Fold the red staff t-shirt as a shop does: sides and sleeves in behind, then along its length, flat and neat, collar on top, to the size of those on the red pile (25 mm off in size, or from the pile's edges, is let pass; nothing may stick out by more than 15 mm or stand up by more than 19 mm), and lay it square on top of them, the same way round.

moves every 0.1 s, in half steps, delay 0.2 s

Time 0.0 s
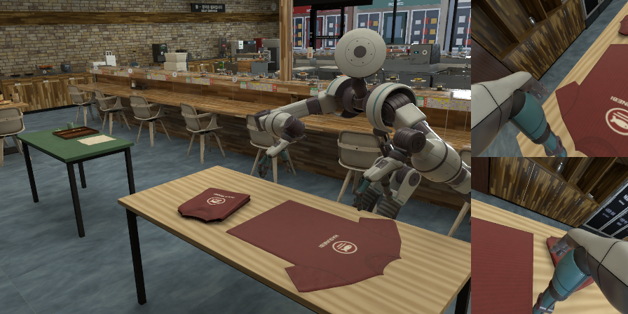C517 R543670722500600500406500466119t521486652i530630654m506630655e539630843 L622652586500600500594500535119t521513652i530370654m506370654e734658630

hold
B497500505
B490499516
B481498532
B472496547
B465495560
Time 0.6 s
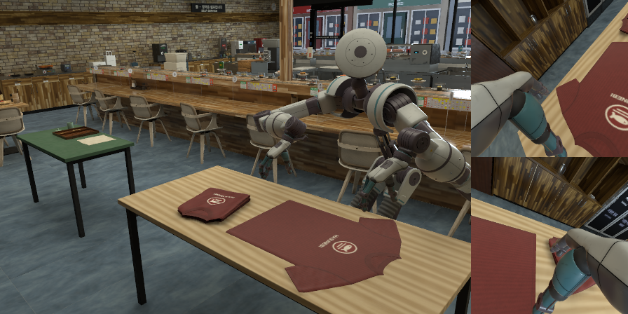C517 R551670715500600500408500460119t521486652i530630654m506630655e539630838 L638652584501600500591499541119t521513652i530370654m506370654e745658634

B460494568
B458493572
B458493571
B461494567
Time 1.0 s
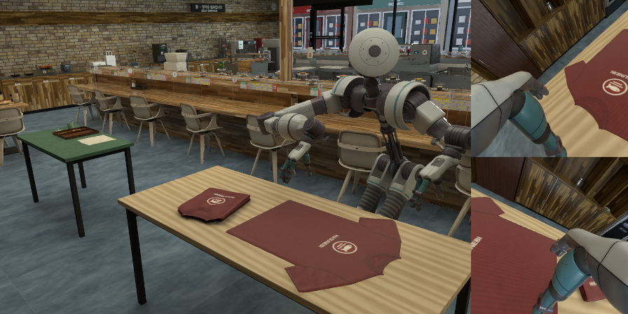C517 R577670701500600500417500445119t521486652i530630654m506630655e544630817 L686652587500600500583500556119t521513652i530370654m506370654e785658656

B466495558
B473496547
B481497532
B491499516
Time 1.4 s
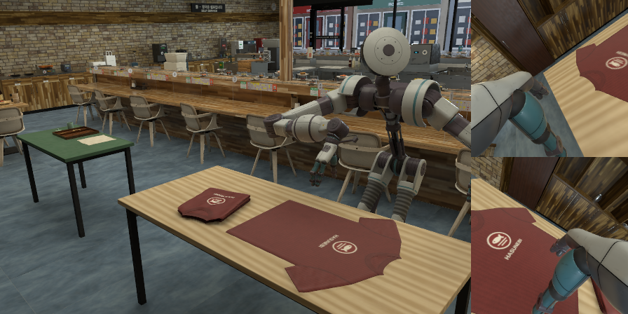C517 R605669691499600500428499431119t521486652i530630654m506630655e552630799 L732651598499600500572501570119t521514652i530370654m506370654e817658683

hold
hold
hold
hold
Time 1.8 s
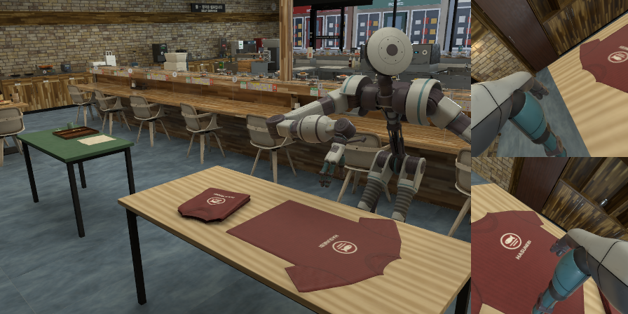C517 R609670690500600500430500429119t521486652i530630654m506630655e553630796 L738652600500600500570500572119t521514652i530370654m506370654e821658688

hold
hold
hold
hold
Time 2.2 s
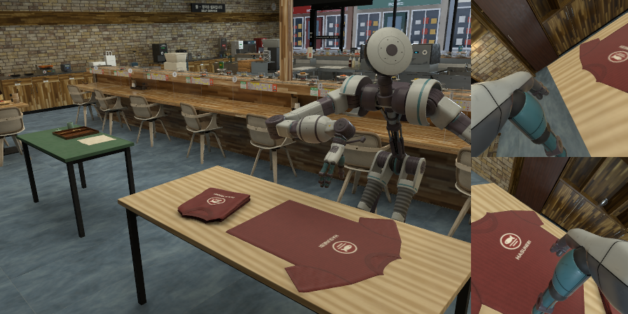C517 R609669690500600500430500429119t521486652i530630654m506630655e553630796 L739651600500600500570500572119t521514652i530370654m506370654e821658688

hold
hold
R494500506t500502501i500498501m500498500 L490500507t500498501i500502501m500502500
R486500512t500505501i500494501m500494500 L477502513t500495501i500506501m500506500
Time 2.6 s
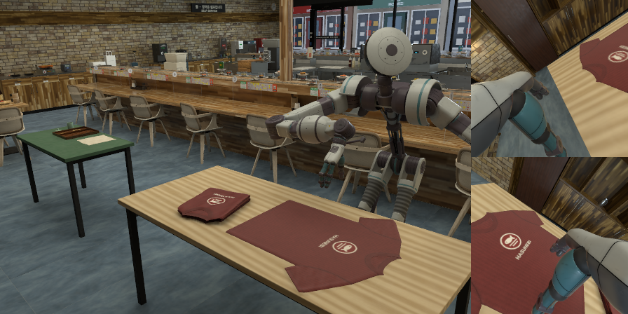C517 R609670690500600500430500429119t521486652i530630654m506630655e553630796 L738652600500600500570500572119t521514652i530370654m506370654e821658688

R476502518t500508501i500492501m500491500 L464504518t500492501i500508501m500509500
R469504525t500510501i500491500m500490500 L454508525t500490501i500509500m500510500
R461506532t500511500i500491500m500490500 L441510531t500490500i500509500m500511500
R455508537t500511500i500490500m500489500e488488565 L431514538t500489500i500510500m500511500
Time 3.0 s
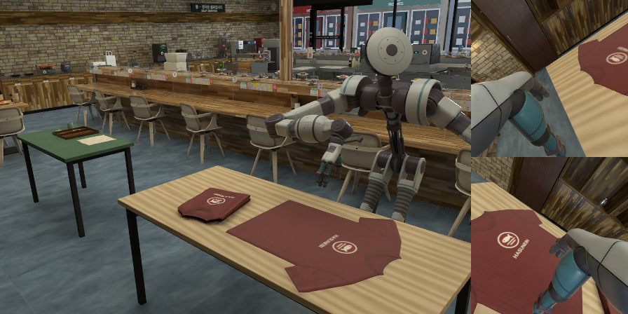C517 R605670693500600500430500429105t522495653i530620655m506621654e552629802 L732653604500600500570500572105t522505653i530380655m506379654e821658687

R449512543t500510500i500490500m500489500e489486574 L422520541t500489500i500510500m500511500
R444516546t500510500i500489500m500489500e492488579 L416526543t500489500i500511500m500510500
R444520546t500511500i500489500m500489500e494492583 L415530541t500489500i500511500m500510500
R443522544t500510500i500490500m500489500e497490580 L417532542501502502500t500490500i500510500m500511500
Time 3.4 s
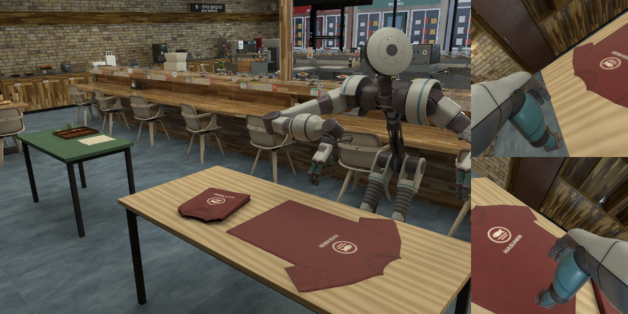C517 R594673702500600500430500429078t522509653i530607655m506607654e549627818 L715657612500600500570500572077t522491653i530393655m506393654e818657683

R446524542t500508500i500496500m500495500e501490575 L422536539t500497500i500504500m500505500
R448526541t500502500i500497500m500496500e504492572 L425538535t500498500i500503500m500504500
R450530540t500502500i500498500e506494568 L427542531t500498500i500502500
R451532539t500503500i500495500m500497500e507494565 L430546529t500498500i500503500
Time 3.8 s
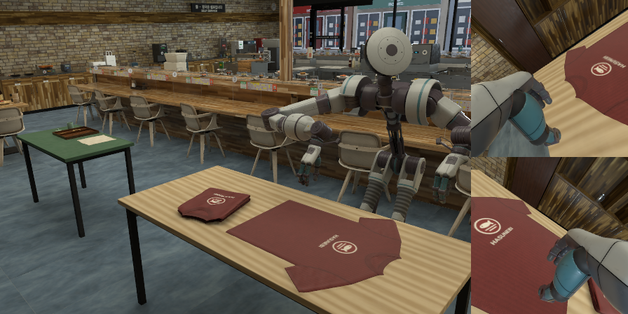C517 R583677711500600500430500429059t522519653i530598655m506598655e549625834 L698664620500600500570500571061t522483653i530402655m506402655e814656677

R452532536t499500500i500499500m500499500e508492559 L434546524t500490499i500508499m500504499
R455534534t499500500m500501500e509494554 L439548520t500499500i500500499m500501500
R457536533m500501500e511496550 L443550518500502500500i500498500m500499500
R459538532500502500500e510496548 L445552514
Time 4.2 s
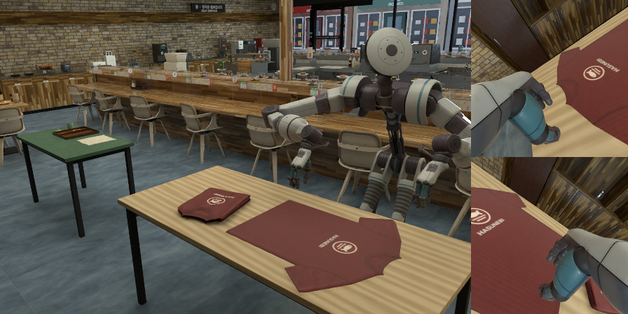C517 R572685719500600500430500429056t521520653i530596655m506596655e551624847 L684674625500600500570500571050t522477653i530408654m506406654e806660673

R459538532 L449554509
R462540530 L451556506
R463538527 L456556502
R464540526 L458556498
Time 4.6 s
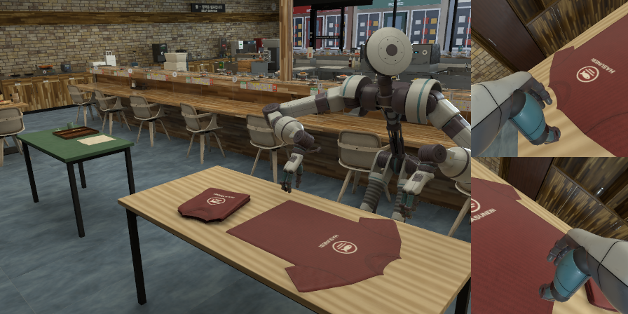C517 R564693725500600500429500430056t521520653i530596655m506596655e553623856 L672685627501600500571499571056t522480653i530404655m506404654e797668673

R465544523 L463562495
R468550524 L467566493
R474550519 L472566494
R477548515e504502509 L478562495
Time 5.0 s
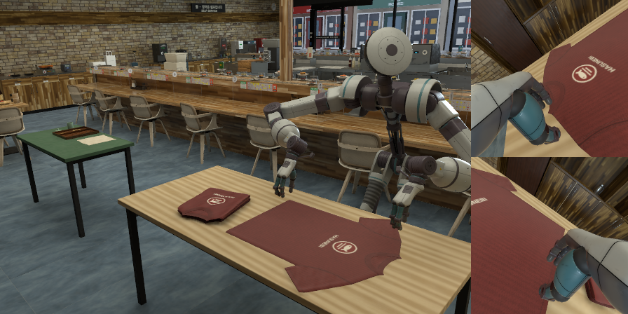C517 R556702730500600500429500429056t521520653i530596655m506596655e555624861 L664699626501600500571499571056t522480653i530404655m506404654e790675675

R482542512t501500500 L483556496
R485534510 L486546497
R490526507 L489534498
R493518504 L493526497
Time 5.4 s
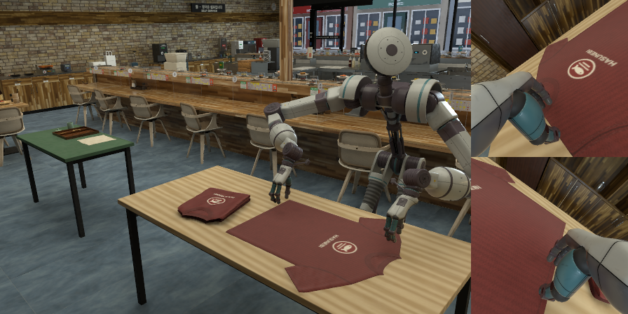C517 R552711733500600500429500429056t521520653i530596655m506596655e556625863 L660710626501600500571499571056t522480653i530404655m506404654e786679678

R497510502
L500504500
hold
hold
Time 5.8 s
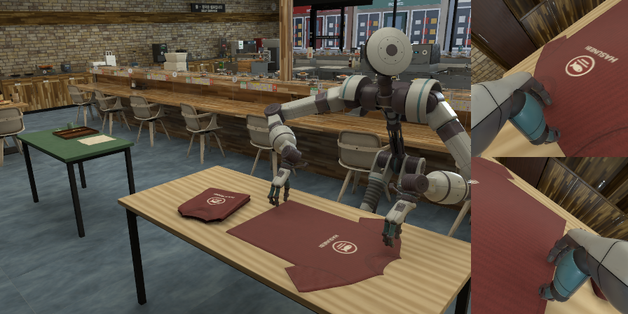C517 R551714734500600500429500430056t522520653i530596655m506596655e557626863 L659714625500600500571500571056t522480653i530404655m506404654e785681679

R500502500 L500504500
R500508500 L500508500
R500512500 L499512498
R500514500 L499514498
R500516500 L499516498
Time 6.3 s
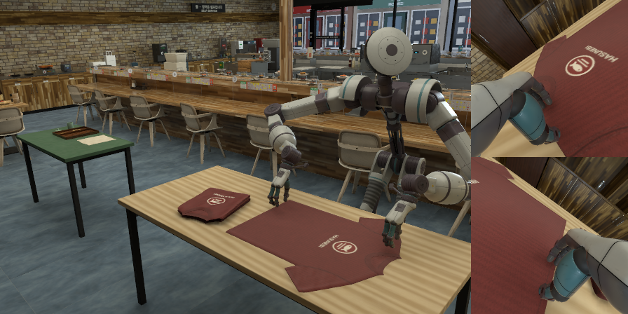C517 R551715734500600500429500430056t522520653i530596655m506596655e557627863 L659715625500600500571500571056t522480653i530404655m506404654e785681680

R500516500 L498516501
R500516500 L498516501
R502516499 L499516498
R502514499 L499514498
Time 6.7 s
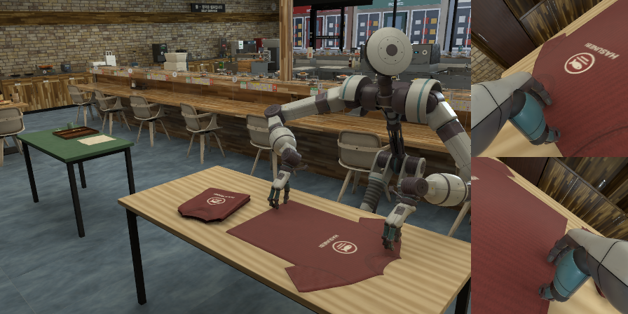C517 R551718734500600500429500430056t522520653i530596655m506596655e557628862 L659718625500600500571500571056t522480653i530404655m506404654e785682681

R500510500 L499510498
hold
hold
Lt500499500
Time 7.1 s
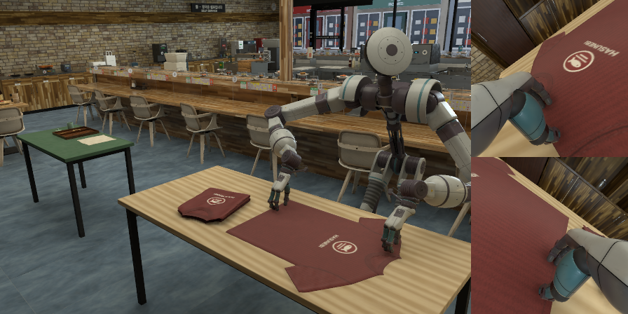C517 R551720734499600500429499430056t522520653i530596655m506596654e557629862 L659720625500600500571500571057t522481653i530404655m506404654e785682681

hold
Rt500502500i500498500m500499500 Lt500497500i500502500m500501501
Rt500505500i500495500m500495500 Lt500494500i500505500m500504501
hold
Rt500505500i500494500m500495500 Lt500495500i500505500m500505500
Rt500505500i500494500m500495500 Lt500496500i500505500m500505500
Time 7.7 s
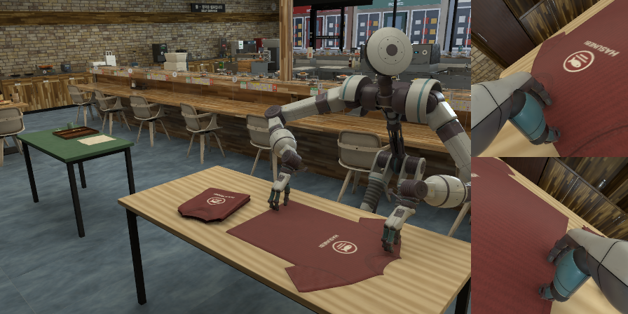C517 R551720734499600500429499430051t522522654i530593655m506593654e557629862 L659720625500600500571500571051t522478653i530407655m506406655e785682681

Ri500494500m500495500 Lt500496500i500505500m500505500
Rt500505500i500494500m500495500 Lt500495500i500505500m500505500
Rt500505500i500494500m500495500 Lt500495500i500505500m500505500
Rt500505500i500493500m500495500 Lt500494500i500505500m500505500
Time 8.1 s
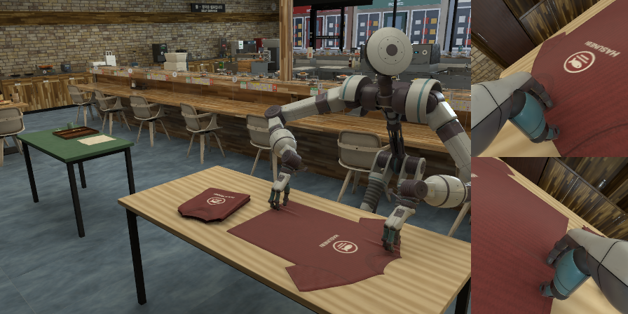C517 R551720734500600500429499430041t522526654i530587655m506588654e557629862 L659720625500600500571500571042t522474654i530413655m506412655e785682681

Rt500506499i500493499m500495500 Lt500494500i500505500m500505500
Rt500506499i500493499m500495500 Lt500494500i500506500m500505500
Rt500506500i500494500m500495500 Lt500493499i500506500m500505500
Ri500495500m500495500 Lt500493499i500506500m500505500
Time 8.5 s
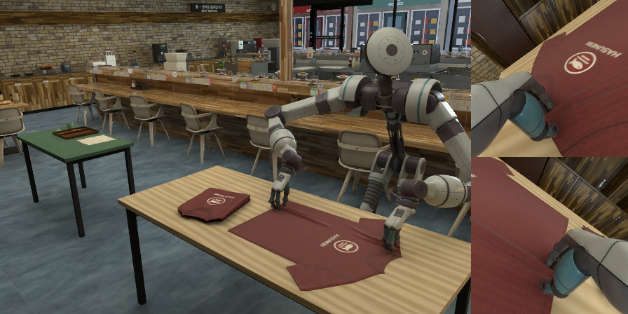C517 R551720734500600500429499430029t522531653i530580655m506581654e557629862 L659720625500600500571500571031t522469654i530419655m506418655e785682681

Rt500504500i500495500m500495500 Lt500494500i500506500m500505500
Rt500506500i500494500m500495500 Lt499495500i500506500m500505500
Rt500506500i500494500m500495500 Lt499495500i500507500m500505500
Rt500506500i500493500m500495500 Lt500494500i500507500m500505500
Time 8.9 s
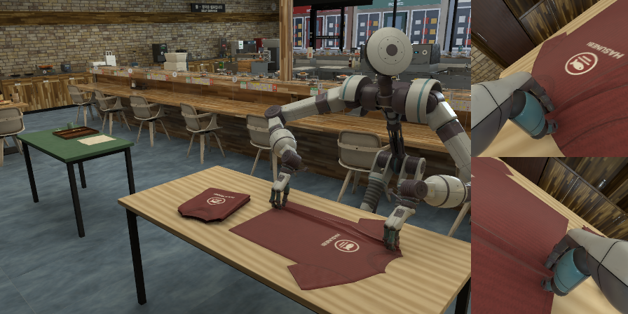C517 R551720734500600500429500430019t522535654i530574655m506575654e557629862 L659720625500600500571500571018t522463654i530426655m506424655e785682681

Rt500506499i500493499m500495500 Lt500494500i500508499m500505500
Rt499506500i500492499m500495500 Lt500493500i500508499m500505500
Rt499505500i500493499m500495500 Lt500492499i500507499m500506500
Rt500506500i500493499m500495500 Lt500497499m500506500
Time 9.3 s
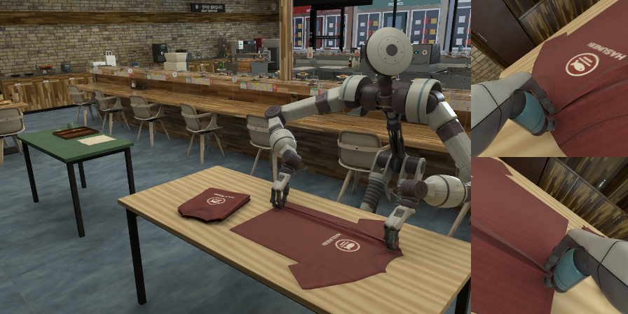C517 R551720734500600500429499430006t522542653i530568655m506569655e557629862 L659720625500600500571500571007t522459654i530434655m506429655e785682681

Rt500502499i500499499m500494500 Lm500506500
Rt500504499i500497499m500499499 Lm500507499
Rt501519494i499488495m500495497 Lt501482495i499511496m500505497
Rt503533488i499480492m500491495 Lt503468489i499520492m501508495
